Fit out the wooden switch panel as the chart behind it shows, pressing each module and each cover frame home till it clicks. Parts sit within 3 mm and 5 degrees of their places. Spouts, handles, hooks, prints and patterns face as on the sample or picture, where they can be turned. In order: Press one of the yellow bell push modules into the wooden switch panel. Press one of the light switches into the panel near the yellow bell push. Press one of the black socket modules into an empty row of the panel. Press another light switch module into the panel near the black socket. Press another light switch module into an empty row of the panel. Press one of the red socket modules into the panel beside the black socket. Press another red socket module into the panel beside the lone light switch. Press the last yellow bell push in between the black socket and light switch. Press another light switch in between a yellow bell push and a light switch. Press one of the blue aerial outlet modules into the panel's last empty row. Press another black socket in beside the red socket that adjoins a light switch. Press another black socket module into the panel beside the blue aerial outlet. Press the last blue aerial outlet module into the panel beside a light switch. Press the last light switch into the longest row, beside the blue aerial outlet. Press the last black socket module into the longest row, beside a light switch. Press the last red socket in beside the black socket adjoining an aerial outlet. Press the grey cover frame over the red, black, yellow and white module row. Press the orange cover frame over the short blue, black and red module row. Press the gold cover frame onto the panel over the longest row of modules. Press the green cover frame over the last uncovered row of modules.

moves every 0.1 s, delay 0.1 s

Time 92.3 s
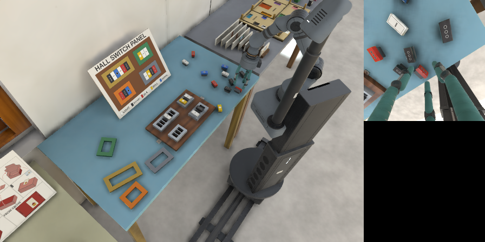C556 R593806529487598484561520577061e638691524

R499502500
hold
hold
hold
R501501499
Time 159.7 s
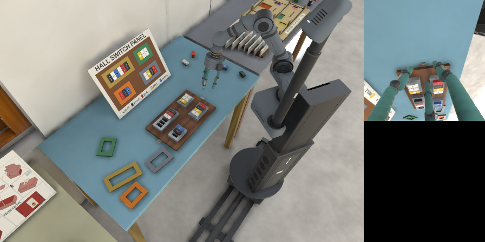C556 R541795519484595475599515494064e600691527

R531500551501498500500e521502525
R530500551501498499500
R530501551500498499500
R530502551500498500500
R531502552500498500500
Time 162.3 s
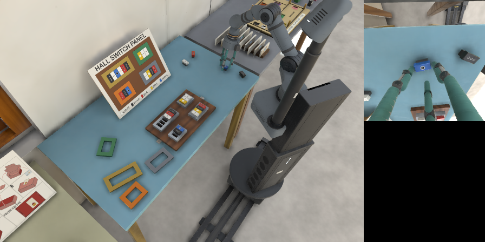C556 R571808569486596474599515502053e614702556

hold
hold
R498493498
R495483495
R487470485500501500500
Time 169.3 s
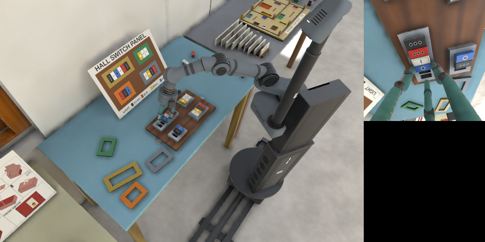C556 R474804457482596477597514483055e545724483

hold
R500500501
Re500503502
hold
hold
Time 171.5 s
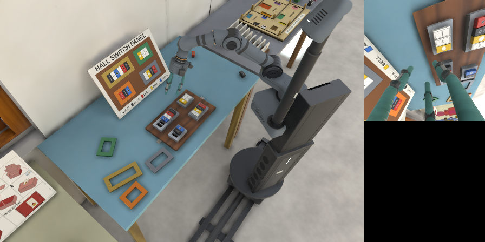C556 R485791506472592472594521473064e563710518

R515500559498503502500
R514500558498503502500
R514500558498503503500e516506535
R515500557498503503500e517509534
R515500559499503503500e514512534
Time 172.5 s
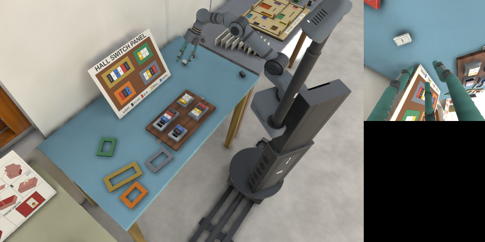C556 R500791567459586470588528461064e576719552

R509519537499502502500
R505522523
R501516509
R500509502
R499505500
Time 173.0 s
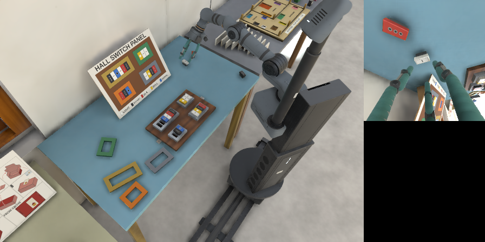C556 R504800582457585470586530459064e577734562

hold
R499502500
hold
hold
hold
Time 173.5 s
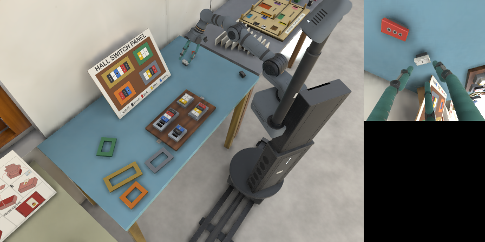C556 R504801582456585470586530459064e577734562

R500502500
R500505499
R500509499
R500511500500501501500
R500510500
R500506500500500500475
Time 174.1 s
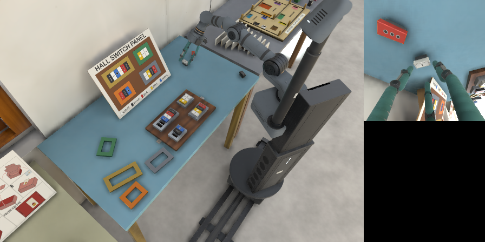C556 R504805581456585470586530459064e578735562

R500503500
R500502500
R500501500
hold
hold
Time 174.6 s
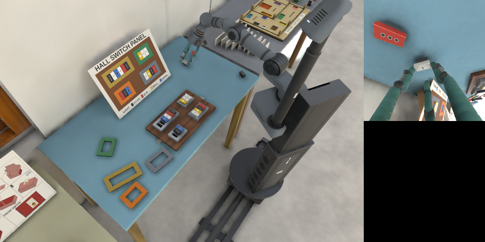C556 R504807581456585470586530459053e578736563

hold
hold
hold
R498492494
R496482486
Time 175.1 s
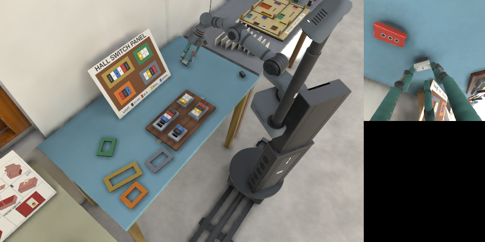C556 R504807581456585470586530459051e578736563

R492471471500499500500e502469484
R489466455e501463477
R486476445500498500500
R485490442
R484497442499498499500
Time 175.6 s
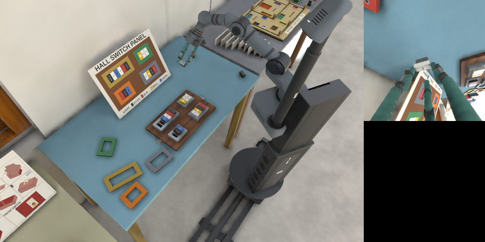C556 R499794563456585470586531460051e578719552

R484498442
R485498442500498500500
R485498440
R485497441500498500500e492495470
R484498442e490497470
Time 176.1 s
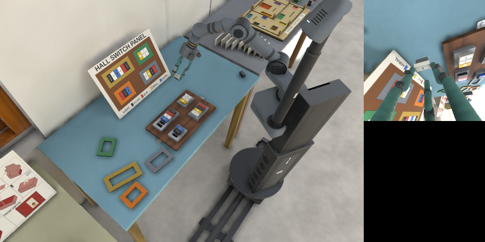C556 R490792530457585469587530462051e574710535

R484498441
R484497441500498500500
R484497440
R484498442500498500500
R484498442
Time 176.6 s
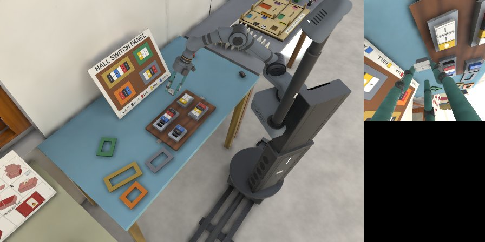C556 R482791498458585467589530465051e568708517

R484498441500499501500
R484498441500499501500e485505465
R485498442e487508466
R487502450500499500500
R489506459
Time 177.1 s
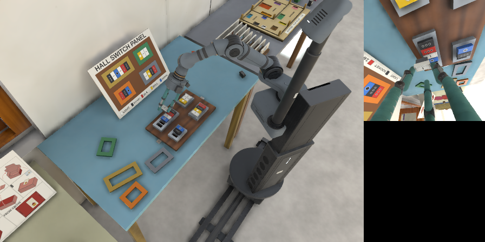C556 R474790466459585467589530467051e559710498

R493508476500499501500
R497507491
R500505499
hold
R501501500
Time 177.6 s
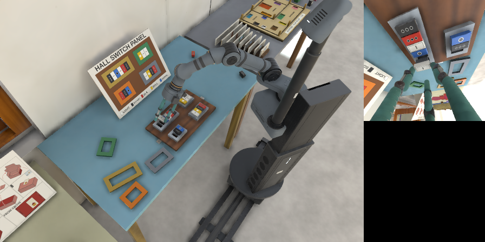C556 R471794454459585466590531468051e555713490

R501501500
hold
hold
hold
hold
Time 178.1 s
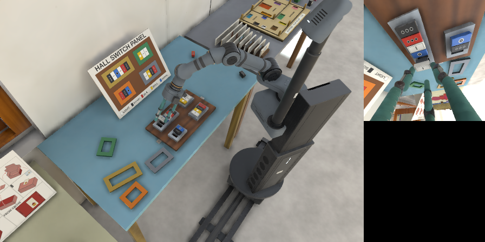C556 R471794454459585466590531468051e556713490

R499504500499501500500
R499508500
R499509501
R500508501
R501507500
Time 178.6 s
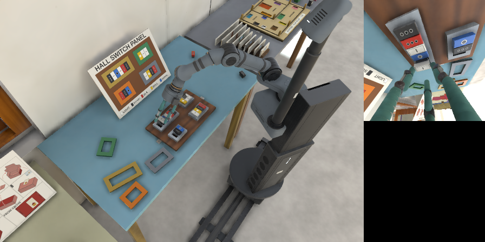C556 R470797454459584466589530467051e555715491

R501506500
R500503500
hold
hold
R499507500
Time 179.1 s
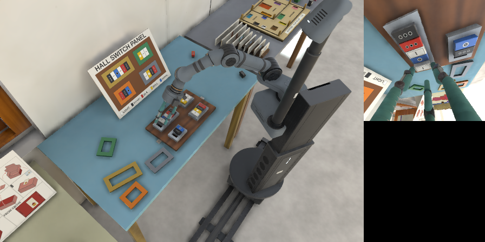C556 R471799454459584466589530467051e555716491

R499513500
R499518500
R498520499
R498524499
R498527499
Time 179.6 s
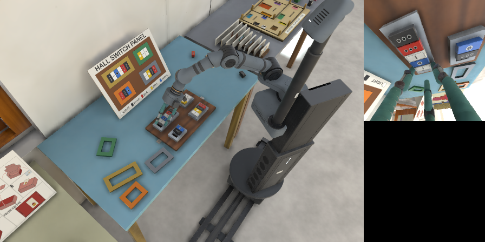C556 R470802454458584465589531467051e553718491

R498530499
R497531498
R498522499
R499512500503500499507
R500505500
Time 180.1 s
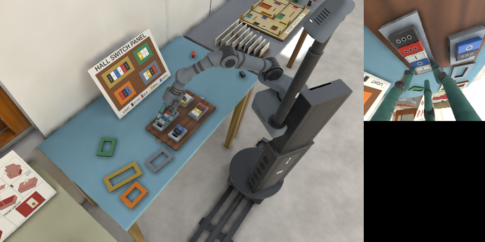C556 R470802454459584464589530466051e553719491

R500500500502500501510
hold
R500500501501500501500
hold
hold
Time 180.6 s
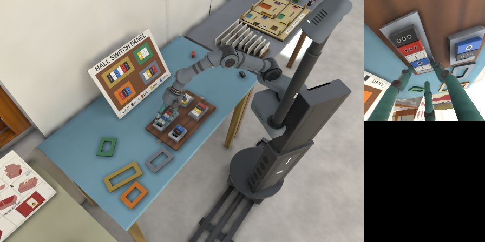C556 R470802454459584465589530467060e554717490

hold
R503493502500500500503
R507485505e509492506
R517480514501501499500
R529482523501502499500
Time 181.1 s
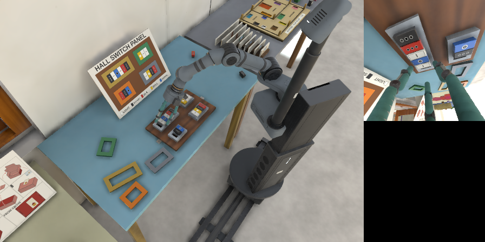C556 R473798456459584466589530467064e556715492

R539489530501503498500
R544496534502503497500
R546500537502502497500
R547501536501502497500
R547501536501503496500
